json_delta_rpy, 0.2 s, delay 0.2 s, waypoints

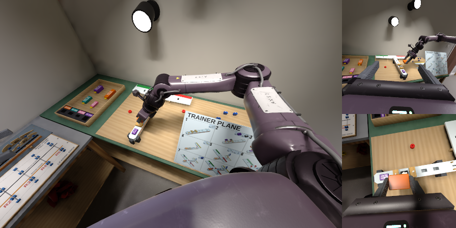R 557 -10 150, 36 37 -86, 71 -70 0, 55. L 449 398 328, 48 -88 -7, -87 -48 11, 110. Base. Head -20 50. Camera 127 -24 658, 60 -22 -77, -35 -94 0

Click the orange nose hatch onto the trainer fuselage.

{"right": {"position": {"x": -23.9, "y": 59.7, "z": -36.0}, "rotation": {"roll": 1.3, "pitch": -1.3, "yaw": 4.6}, "grip": 0.32}, "left": {"position": {"x": -0.1, "y": -0.3, "z": 0.3}, "rotation": {"roll": 0.1, "pitch": -0.1, "yaw": 0.0}}, "base": {"forward": -0.1, "left": -0.1, "turn_left": 0.0}}
